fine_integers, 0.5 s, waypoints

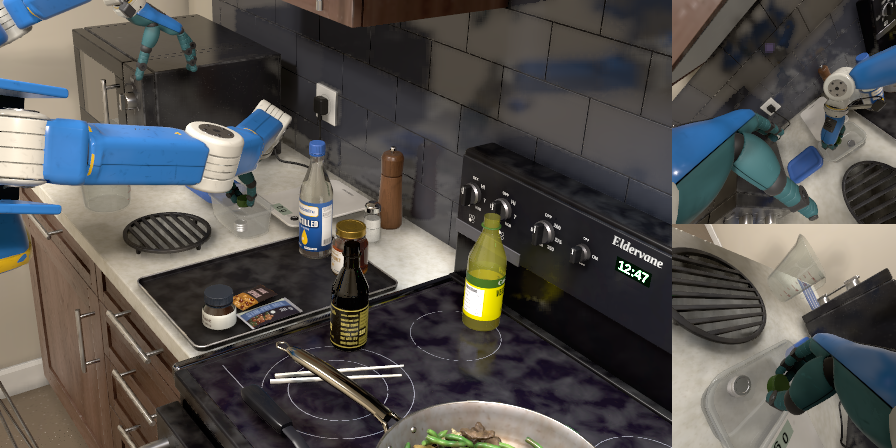R 651 88 53, 20 1 -98, -24 97 -4, 26, tips 16 27 125, 21 67 126, 4 68 125. L 530 169 333, 0 0 -100, -100 0 0, 96, tips 15 12 123, 21 -106 124, 4 -106 125. Camera -281 -1404 855, 56 70 -44, 79 -61 3
65115,8819,5311,-3636,29161,-254,2555,1591,2690,12451,2113,6673,12565,379,6817,12522,52952,16893,33264,22207,-22201,-21,9600,1520,1195,12311,2118,-10566,12424,409,-10620,12530

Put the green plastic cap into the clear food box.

65093,8795,1876,-3645,29142,-180,1026,1604,3589,12250,2082,6134,12445,400,6477,12415,52926,16856,33284,22216,-22213,-19,9600,1520,1195,12311,2118,-10566,12424,409,-10620,12530
